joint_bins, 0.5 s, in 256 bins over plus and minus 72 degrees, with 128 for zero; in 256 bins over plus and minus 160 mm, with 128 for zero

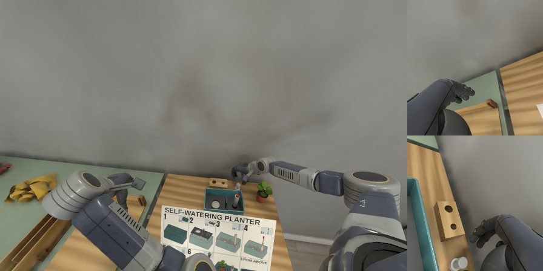R joints 56 74 -116 65 96 -25 -18, 577 -325 128, -1 -3 -100, 91 41 -2, 44, tips 15 17 124, 24 77 125, 6 76 126, -10 40 66, -21 39 59. L joints -60 54 67 124 -40 -99 -38, 440 169 350, 0 0 -100, -100 0 0, 96, tips 15 12 123, 21 -106 124, 4 -106 125, -13 -107 122, -28 -104 102. Torso joints 738. Base. Camera 119 -21 814, 78 -17 -60, -21 -98 0

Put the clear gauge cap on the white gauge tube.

121 111 142 100 143 124 96 116 128 128 128 128 128 128 128 128 128 128 128 128 128 128 128 127 127 129 128 129 128 128 255 128 128 128 128 128 128 128 128 128 128 128 128 128 128 128 130 128 128 128
